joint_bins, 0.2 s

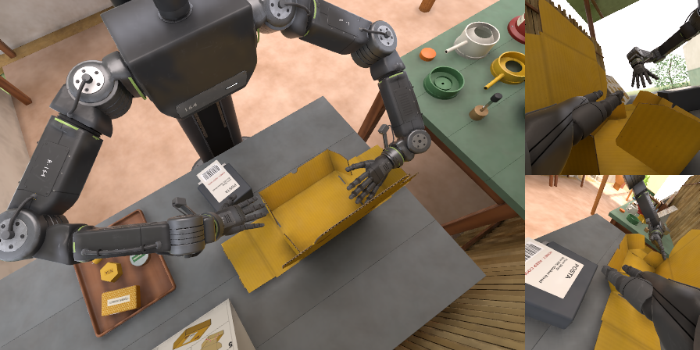R joints 72 57 -85 121 96 -61 -25, 374 -123 105, -14 -10 -98, 6 99 -11, 41, tips 58 74 73, 29 123 78, 5 132 82, -19 124 79, -41 104 69. L joints 40 57 -63 72 155 -72 -78, 444 232 52, -30 -69 -66, -46 71 -53, 40, tips 58 -73 73, 29 -122 79, 5 -130 85, -19 -122 81, -42 -104 69. Torso joints 708. Base. Camera 577 -101 800, -35 16 -92, 53 85 -6

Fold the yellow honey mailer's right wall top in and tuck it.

108 138 133 137 148 156 127 131 128 128 128 128 128 128 128 128 128 128 128 128 128 128 128 128 128 128 128 128 128 128 127 128 128 128 128 128 128 128 128 128 128 128 128 128 129 128 128 128 128 128
